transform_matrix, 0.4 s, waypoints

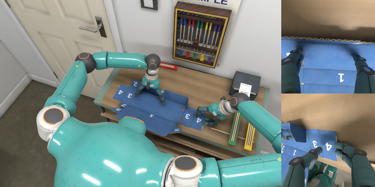R 397 -233 886, -4 50 -87, -7 -87 -49, 31, tips 0 -24 145, 12 24 146, -12 25 147. L 423 48 876, -23 2 -97, -4 -100 -2, 126, tips 0 75 145, 12 -73 147, -12 -74 147. Base. Camera -128 -233 1855, 48 29 -83, 39 -92 -9
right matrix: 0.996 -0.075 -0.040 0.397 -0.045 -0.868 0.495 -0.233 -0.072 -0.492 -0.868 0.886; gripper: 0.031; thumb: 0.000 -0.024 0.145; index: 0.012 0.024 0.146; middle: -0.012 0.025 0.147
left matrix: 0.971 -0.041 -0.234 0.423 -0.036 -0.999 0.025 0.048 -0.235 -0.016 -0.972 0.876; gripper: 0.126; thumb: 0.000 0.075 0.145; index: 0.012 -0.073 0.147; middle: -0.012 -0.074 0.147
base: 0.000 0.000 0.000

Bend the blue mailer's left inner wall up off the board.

right matrix: 0.997 -0.073 -0.032 0.399 -0.041 -0.809 0.587 -0.227 -0.069 -0.584 -0.809 0.898; gripper: 0.016; thumb: 0.000 -0.023 0.146; index: 0.012 0.022 0.147; middle: -0.012 0.022 0.147
left matrix: 0.969 -0.039 -0.242 0.423 -0.030 -0.999 0.040 0.051 -0.243 -0.032 -0.969 0.864; gripper: 0.117; thumb: 0.000 0.062 0.149; index: 0.012 -0.053 0.152
